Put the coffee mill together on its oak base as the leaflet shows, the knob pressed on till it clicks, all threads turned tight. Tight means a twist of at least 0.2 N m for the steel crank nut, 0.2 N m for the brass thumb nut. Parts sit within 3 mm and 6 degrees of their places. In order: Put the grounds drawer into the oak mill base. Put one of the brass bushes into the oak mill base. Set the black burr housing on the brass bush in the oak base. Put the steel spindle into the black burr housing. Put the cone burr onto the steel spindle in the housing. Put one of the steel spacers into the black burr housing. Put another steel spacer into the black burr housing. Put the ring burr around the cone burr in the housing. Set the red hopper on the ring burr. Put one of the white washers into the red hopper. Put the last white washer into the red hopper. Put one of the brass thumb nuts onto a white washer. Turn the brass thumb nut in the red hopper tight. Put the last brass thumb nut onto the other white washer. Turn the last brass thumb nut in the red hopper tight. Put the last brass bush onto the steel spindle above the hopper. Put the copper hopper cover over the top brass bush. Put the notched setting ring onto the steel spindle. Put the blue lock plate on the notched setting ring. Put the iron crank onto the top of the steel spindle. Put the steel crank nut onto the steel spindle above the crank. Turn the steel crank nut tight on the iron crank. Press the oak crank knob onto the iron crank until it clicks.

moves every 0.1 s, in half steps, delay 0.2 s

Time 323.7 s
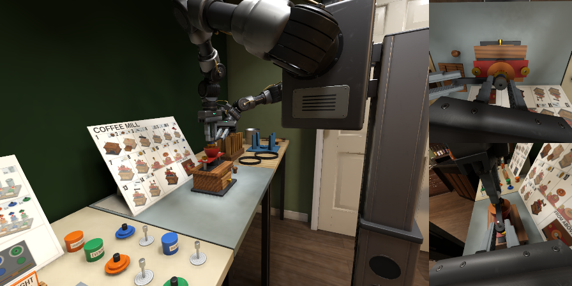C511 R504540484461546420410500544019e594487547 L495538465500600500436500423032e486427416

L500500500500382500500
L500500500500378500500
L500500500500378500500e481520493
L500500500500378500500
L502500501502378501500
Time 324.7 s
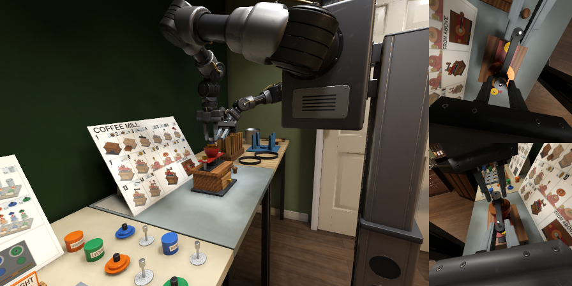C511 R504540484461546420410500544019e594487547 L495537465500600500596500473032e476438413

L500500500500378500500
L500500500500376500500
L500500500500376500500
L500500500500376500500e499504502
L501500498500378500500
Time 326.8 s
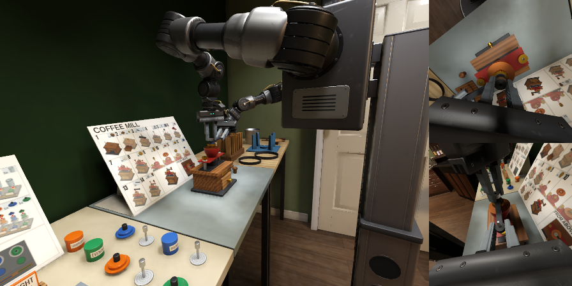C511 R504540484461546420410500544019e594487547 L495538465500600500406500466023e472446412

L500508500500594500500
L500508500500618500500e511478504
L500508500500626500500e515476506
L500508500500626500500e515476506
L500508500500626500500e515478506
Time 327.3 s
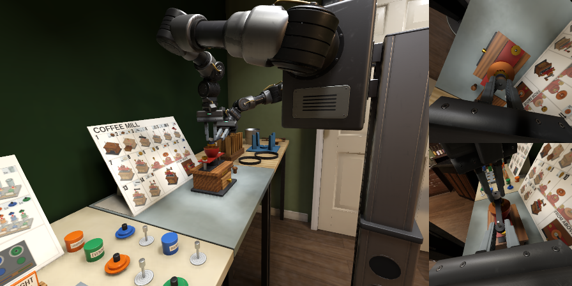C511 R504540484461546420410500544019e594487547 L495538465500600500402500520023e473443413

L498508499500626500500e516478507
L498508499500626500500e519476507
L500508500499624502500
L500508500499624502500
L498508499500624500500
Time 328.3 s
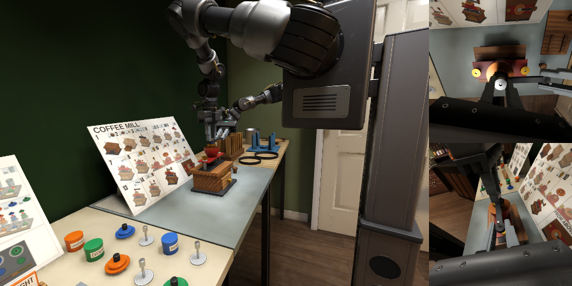C511 R504540484460546420410500545019e594487547 L495538465500600500575500566023e481431415

L499508502500624500500e499504502
L501508503500624500500e497506501
L501508503500624500500e499504502
L502508501500626500500e497506501
L502508501500624500500e501502503
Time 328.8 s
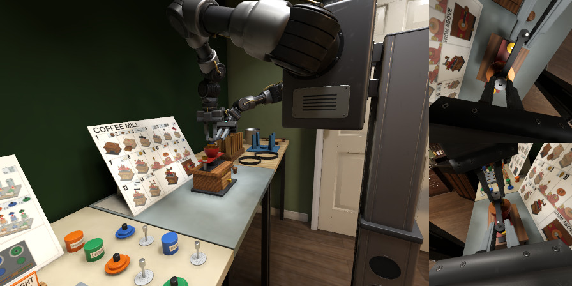C511 R504540484461546420410500544019e594487547 L495538465500600500593500462023e482431415

L502506501500626500500e499504502
L502506501498626499500
L502504501498626499500
L502502501498626499500
L503502499500618500500
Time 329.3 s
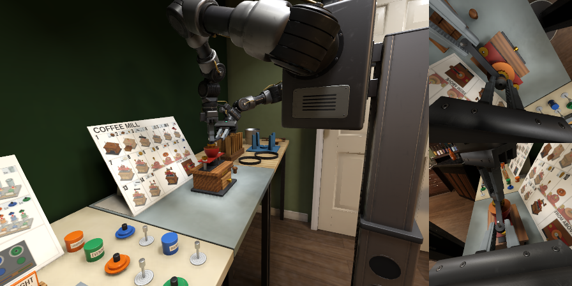C511 R504540484461546420410500544019e594487547 L495538465499600500507500400023e482430415

L503502499500574500500
L503502499500530500500
hold
hold
hold
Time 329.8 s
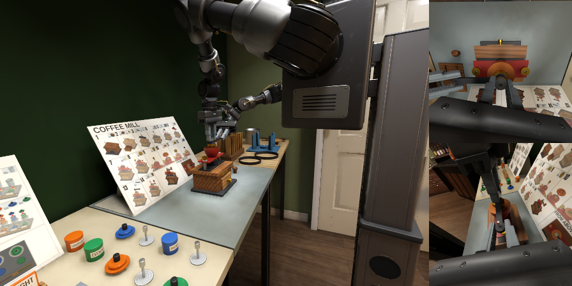C511 R504540484461546420410500544019e594487547 L495538465500600501435500424023e486426416

L500500500498500499510
hold
hold
hold
L501500498500492500500
L501500498500452500500
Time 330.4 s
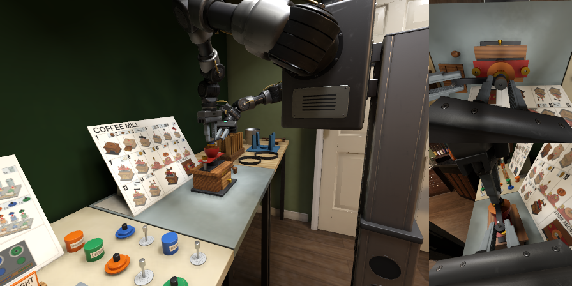C511 R504540484461546420410500544019e594487547 L495538465500600500435500424033e486427416

L500500500500406500500
L500500500500382500500
L500500500500378500500
L500500500500378500500e482520494
L500500500499376502500
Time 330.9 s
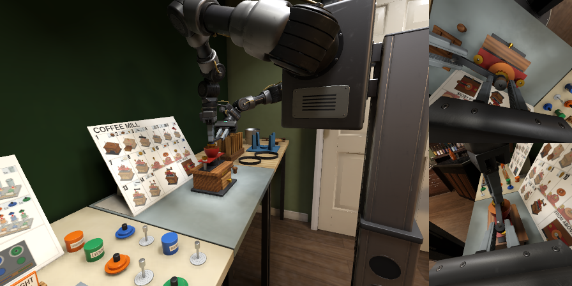C511 R504540484461546420410500544019e594487547 L495538465500600500496500400033e482430415

L500500500499378502500
L500500500502378501500
L500500500502376501500
L500500500500378500500
L502500501500376500500e488520497
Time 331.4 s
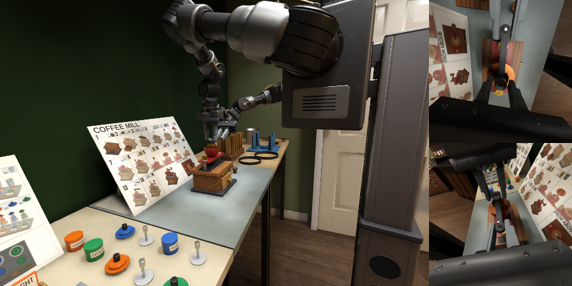C511 R504540484461546420410500544019e594487547 L495538465500600500587500452033e477436414

L501500498500378500500
L500500500500378500500
L500500500500378500500
L500500500500378500500
L500500500500378500500e494514499
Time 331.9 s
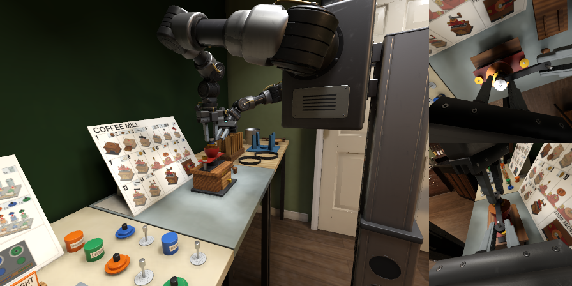C511 R504540484461546420410500544019e594487547 L495538465500600500582500557033e473443413

L502500501500378500500e500500500
L502498501500376500500
L501500498500376500500e502498501
L501500498500378500500
L500500500500378500500e503496502
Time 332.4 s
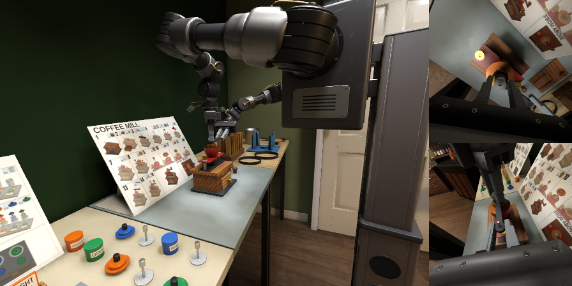C511 R504540484461546420410500544019e594487547 L495538465500600500486500599033e472447412

L500500500500376500500e500500500
L500498500500376500500e503492502
L501500498500378500500e500500500
L500500500500376500500
L500502500500386500483e498504499
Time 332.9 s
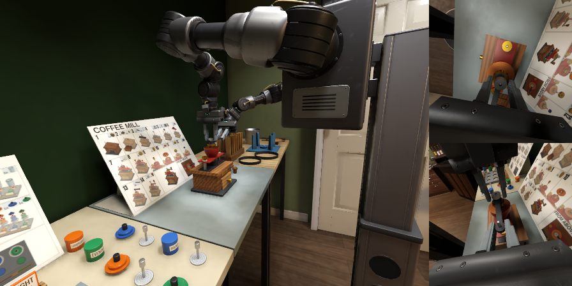C511 R504540484461546420410500544019e594487547 L495538465500600500405500532033e472446412

L500500500500426500500
L501500498500472500500e503488499
hold
hold
hold
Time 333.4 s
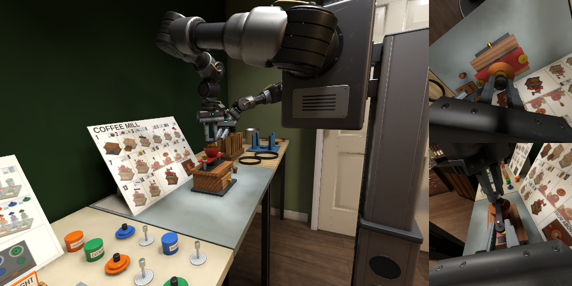C511 R504540484461546420410500544019e594487547 L495538465500600500406500467024e472446412

L500500500500508500500
L500500500500548500500
L500500500500594500500
L500500500500618500500e512474503
L500500500500622500500
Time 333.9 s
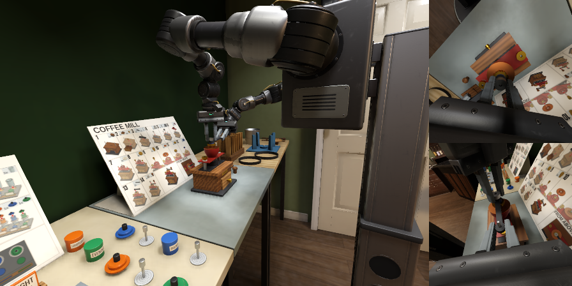C511 R504540484461546420410500544019e594487547 L495538465500600500401500489024e472445413

L500500500500624500490
L500500500500624500500e518472506
L500500500500626500500
L500500500500626500500
L502500501499624502500
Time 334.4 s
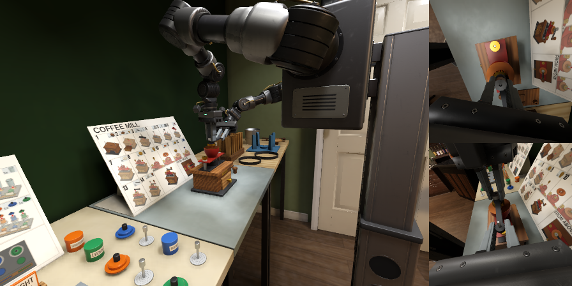C511 R504540484461546420410500544019e594487547 L495538465501600500445500584023e475439413

L500500500499624502500e525470508
L500500500500624500500
L500500500500624500500
L502500501500624500500e510490503
L502500501500616500500e497504501
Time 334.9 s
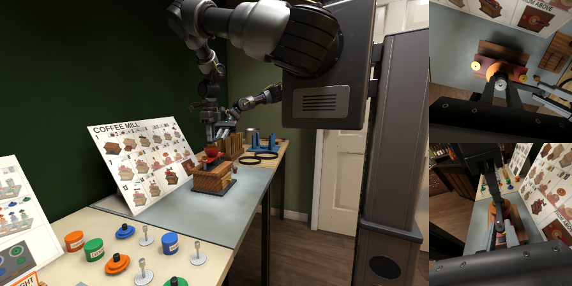C511 R504540483461546420410500544019e594487547 L495538465500600500551500586023e481432415

L502500501500576500500
hold
hold
L502500501
L502500501500504500500
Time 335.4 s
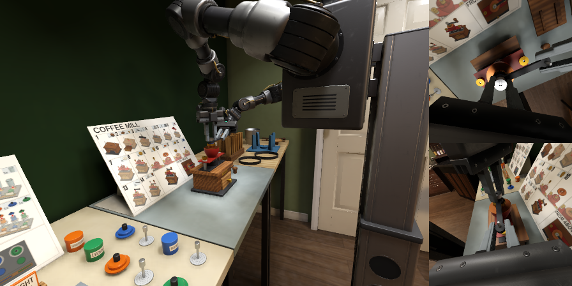C511 R505540483461546420410500544019e594487547 L495538465500600500592500538023e481431415

L502500501500528500500
L502500501500574500500e502498501
L502500501500582500500e495504497
L502500501500548500490
L502500501500516500500
hold
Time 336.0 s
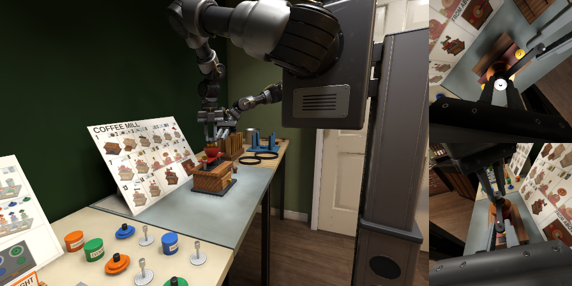C511 R505540483461546420410500544019e594487547 L495538465500600500600500503025e481431415

hold
hold
hold
L502500501500548500500
L502500501500586500500e502498501
L502500501500568500500
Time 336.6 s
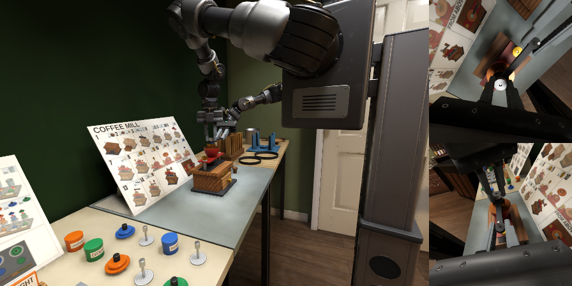C511 R504540483461546420410500544019e594487547 L495538465500600500600500493024e481431415

L503500499500530500500
hold
hold
R499500502500502500515 L501500498498502499510
hold
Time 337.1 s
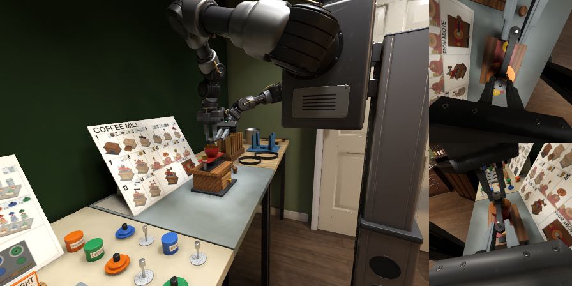C511 R504540483461546420410500544019e594487547 L495538465499600500590501456023e482431415

R499500502
hold
hold
hold
R513486524 L500484500
R524478547503502499510 L496466495
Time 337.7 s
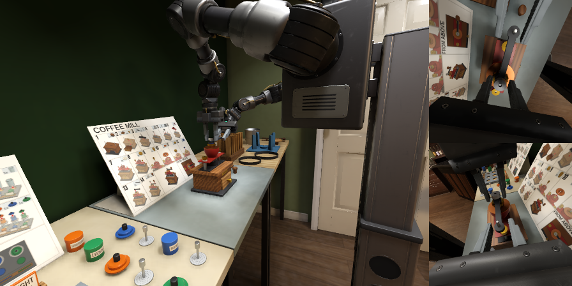C511 R504540484460546421411500545034e594487547 L495538465500600500589500455033e482431415

R525506548518524490500 L477456472
R522546534531546479500 L456460446
R519566527539558470500e524486507 L438480424
R517568526538560464500e499482502 L428502413e433510416
R519566527534560462500 L424516413e428526413
